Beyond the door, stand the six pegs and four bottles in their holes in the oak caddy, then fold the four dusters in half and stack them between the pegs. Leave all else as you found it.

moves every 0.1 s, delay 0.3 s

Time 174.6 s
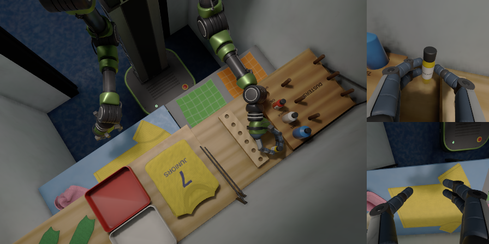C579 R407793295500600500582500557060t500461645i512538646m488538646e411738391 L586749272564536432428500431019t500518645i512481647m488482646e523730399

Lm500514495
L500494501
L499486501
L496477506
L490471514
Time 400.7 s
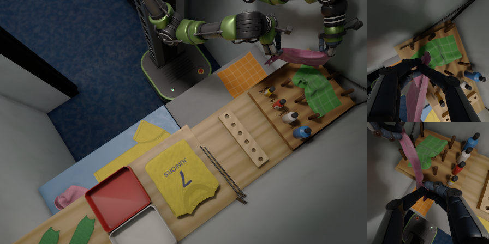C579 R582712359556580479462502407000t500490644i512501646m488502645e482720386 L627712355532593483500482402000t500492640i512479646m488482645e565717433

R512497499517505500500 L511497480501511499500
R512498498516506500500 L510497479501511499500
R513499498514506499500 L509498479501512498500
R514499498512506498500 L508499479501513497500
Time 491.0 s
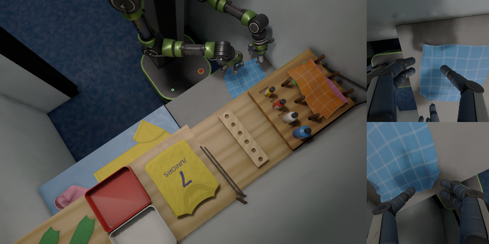C579 R560824390506600495401505484050t500466646i512533647m488533646e455780403 L594824408506600502539499408050t500534645i512467647m488467647e520778481

hold
hold
R499499500499496500500 L500499499
R499499499499493499500 L500499498
R499500497498488499500 L501500497
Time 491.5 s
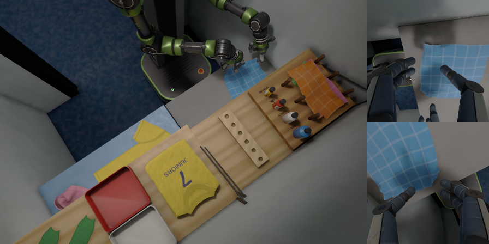C579 R560823390506600495401505484050t500466646i512533647m488533646e455776403 L594823408506600502539499408050t500534645i512467647m488467647e520775481

R499501495497484498500 L501501496
R500501495496481498500 L502501495
R500501495496480498500 L502501494
R500501495496480498500 L502501494
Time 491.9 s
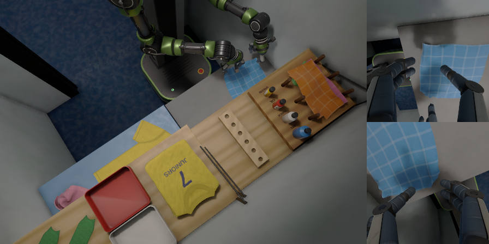C579 R560823389507600493404505473050t500466646i512533647m488533646e455776403 L595823408506600502539499408050t500534645i512467647m488467647e521775480

R499501495496480498500 L502501494
R499501494496480498500 L502501494
R499501495496480498500 L503501494
R499501494496480498500 L503501495
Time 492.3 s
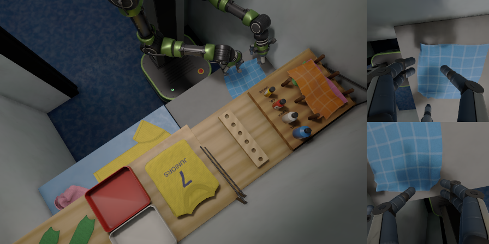C579 R561824387512599491412506452050t500466646i512533647m488533646e455776403 L596823406506600502539499408050t500534645i512467647m488467647e522776479

R499501495496480498500 L503502495500499501500
R499501495496480498500 L502502495
R499502495496481498500 L502502494
R499502494495481498500 L502501494
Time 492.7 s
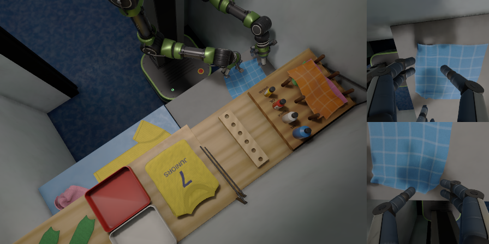C579 R561824385516598489426505433050t500466646i512533647m488533646e455776402 L597824404506600502540499408050t500534645i512467647m488467647e524776478

R500502494495480498500 L503501494
R500502494495480499500 L503502494
R501503494495480500500 L503503494499500500500
R501504494494481501500 L503504494
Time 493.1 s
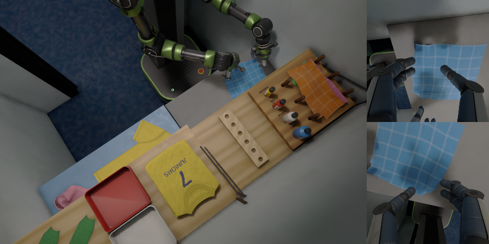C579 R561825383521597488443502418050t500466646i512533647m488533646e457776401 L598825402505600502540500408050t500534645i512467647m488467647e526776476

R501505493493481501500 L503505494
R501505493493481501500 L503505494500499500500
R501505493493481501500 L503505493
R501505493493481501500 L503504493
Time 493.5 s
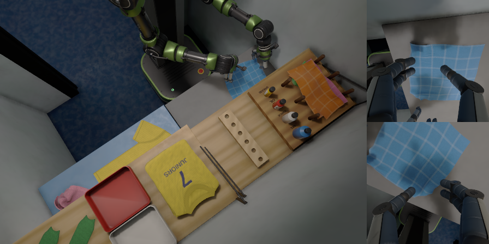C579 R561826381523596487463497407050t500466646i512533647m488533646e460776400 L599826399505600501540499408050t500534645i512467647m488467647e527777475

R501505493493481501500 L503505493499500500500
R501505493493481501500 L503505493
R501505493493481502500 L503505494
R501505493492481502500 L503505494500499501500
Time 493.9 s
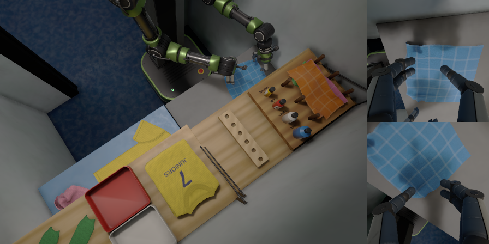C579 R562828378526595485484489402050t500466646i512533647m488533646e463775398 L601828397505600501541499409050t500534645i512467647m488467647e529777473

R502505493493481502500 L503504493
R502506492494482502500 L503506493
R502508492496482504500 L503508493
R504511490498483507500 L504511492
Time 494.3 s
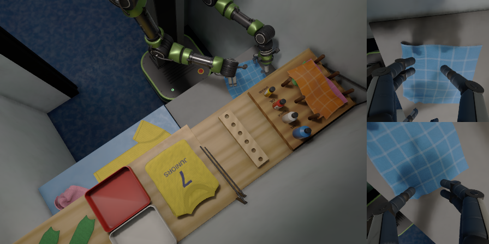C579 R563830376528594482506480402050t500466646i512533647m488533646e467774397 L602830395504600501541499409050t500534645i512467647m488467647e531777471

R505513489501484511500 L504513491499500501500
R506515488503486513500 L504515491500500502500
R506516488504487514500 L504516491
R506517490506490515500 L504518493500500502500
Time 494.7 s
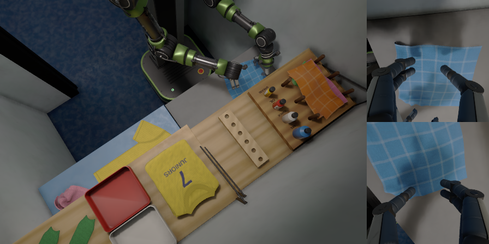C579 R564834373525596485526478406050t500466646i512533647m488533646e474771394 L603834392503600501542500409050t500534645i512467647m488467647e533777469

R505517491508493515500 L503518494
R504515493508497513500 L501516497499500501500
R502512495507499510500 L501512498499500501500
R500507498504500507500 L500507499
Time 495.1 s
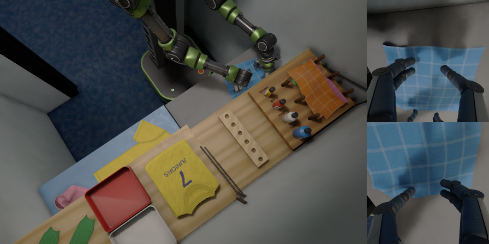C579 R566840369510599493541490409050t500466646i512533647m488533646e489764387 L605840389501600501542501409050t500534645i512467647m488467647e536777466

R499502500
hold
hold
hold
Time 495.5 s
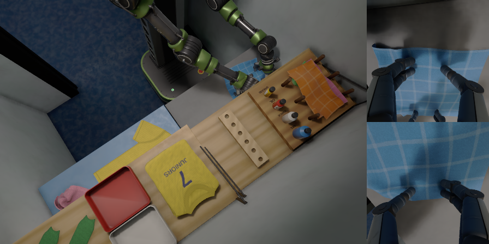C579 R567843368500600499542500409050t500466646i512533647m488533646e499756383 L605843389500600500542500409050t500534645i512467647m488467647e537777465

hold
R499500500 L499500500
R499502500 L499502500
R499504500 L499504500
R499505500 L499505501
R499505500 L499506501
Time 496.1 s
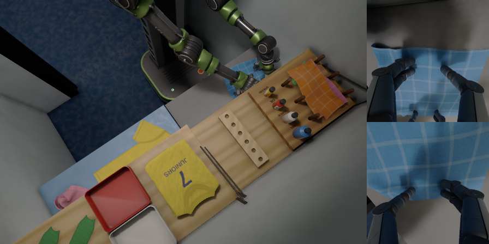C579 R567843368500600499542500409050t500466646i512533647m488533646e500755383 L605843389500600500542500409050t500534645i512467647m488467647e537777465

R498506500 L499506501
R498505500
R498504500 L499505500
R499504500500500500500m500501501
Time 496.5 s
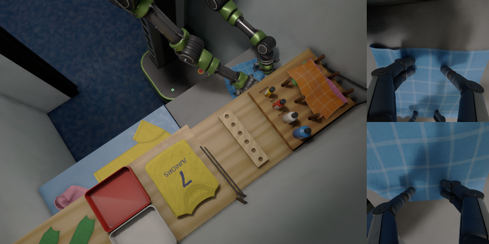C579 R567844368500600500542500409050t500466645i512533646m488533646e501754382 L605844389500600500542500409050t500535645i512467646m488467646e537777465

hold
Lt500500501
R498504501 Li500501501
hold
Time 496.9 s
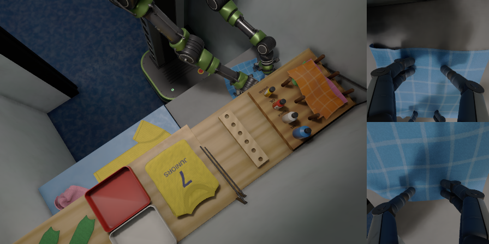C579 R567844368500600500542500409050t500465645i512533646m488532646e501754382 L605844389500600501542501409050t500534645i512466646m488466646e538777465

Li500502500
Lm500501500
Rt500504500i500496500m500496500 Lt500496500i500505500m500504500
Rt500505500i500495500m500495500 Lt500495500m500505500
hold
Rt500501500i500495500 Lt500499500i500501500
Ri500495500m500499500 Lm500505500
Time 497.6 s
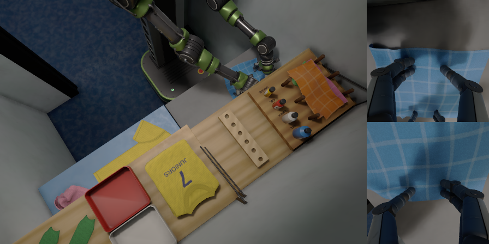C579 R567844368500600500542500409049t500466646i512532647m488532646e501754382 L605844388500600500542500409050t500533646i512466647m488466647e538777465

Ri500495500 Lt500498500m500501500
Rt500501500i500495500 Lt500490498i500507499m500507499
Lt500482495i500513498m500514497
Rt500505499i500496499m500497499 Lt500477493i500518496m500518496
Rt500513497i500490497m500490498 Lt500482494i500518496m500518496
Rt500521495i500484496m500484497 Lt500489497i500520497m500513498
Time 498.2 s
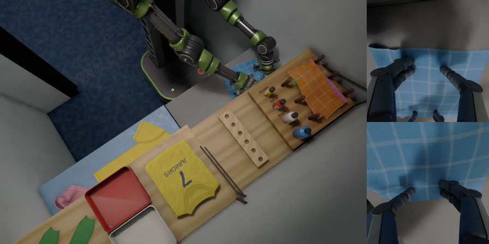C579 R567844368500600500542499409049t500465646i512529647m488532646e501754382 L605844389500600500542500409046t500530645i512466646m488467646e538777465

Rt500521494i500481496m500485497 Lt500508506i500496502m500496503
Rt500516495i500482496m500487497 Lt500508507m500497504
Rt500511497i500485497m500489498 Lt500505505m500499503
Rt500508498i500489498m500491498 Lt500500502
